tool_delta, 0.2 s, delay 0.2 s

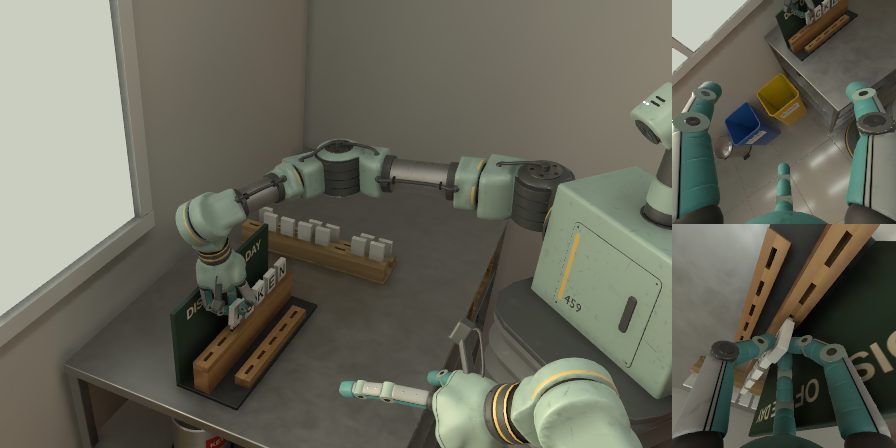R -150 865 1033, 16 97 21, -90 5 44, 9, tips 0 -19 147, 9 5 145, -7 5 145. L 114 628 558, -58 64 49, 61 -5 79, 142, tips 0 82 147, 71 -41 147, -71 -41 147. Base. Camera 991, 3 54 84, 100 -6 0

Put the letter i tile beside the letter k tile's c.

R500500507500493500491t500504498i498498498m503495497 L500501500500500500500 B500500500
